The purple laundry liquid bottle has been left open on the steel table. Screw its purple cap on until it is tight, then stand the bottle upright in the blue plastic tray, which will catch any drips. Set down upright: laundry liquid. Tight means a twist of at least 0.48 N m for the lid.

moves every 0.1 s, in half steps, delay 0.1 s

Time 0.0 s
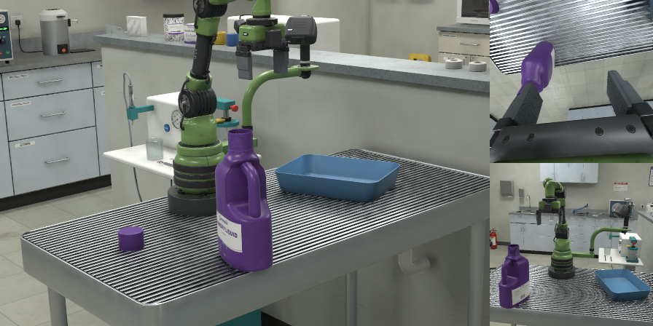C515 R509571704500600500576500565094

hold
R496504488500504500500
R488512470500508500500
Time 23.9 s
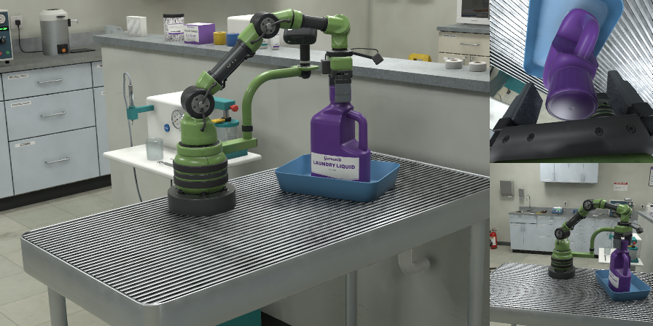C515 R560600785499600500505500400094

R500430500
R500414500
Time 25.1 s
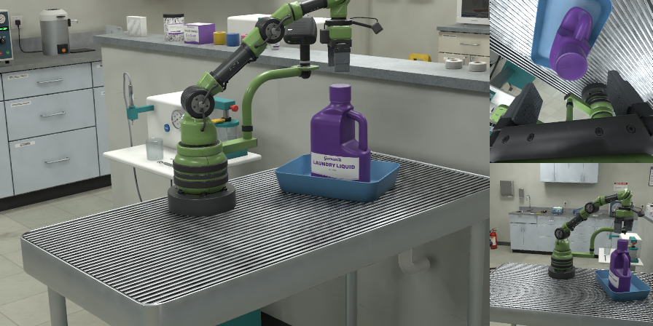C515 R560580785500600500505500400094

hold
hold
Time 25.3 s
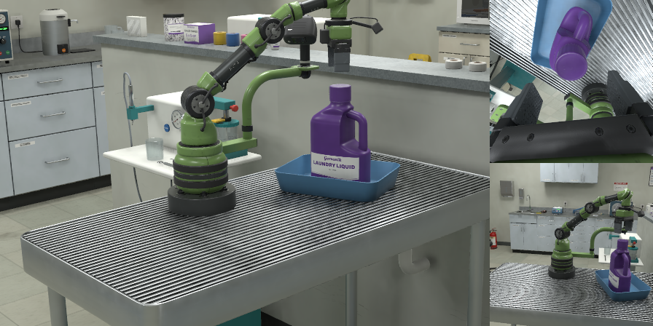C515 R560580785500600500505500400094

hold
hold
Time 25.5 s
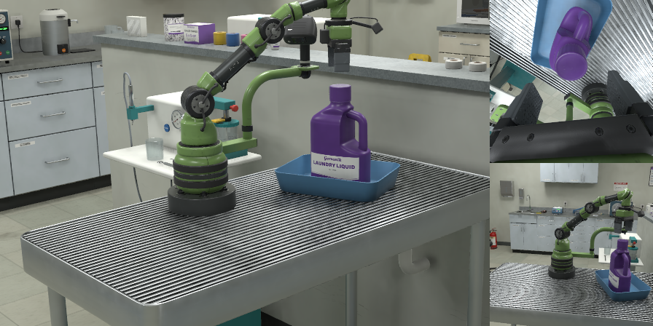C515 R560580785500600500505500400094

done
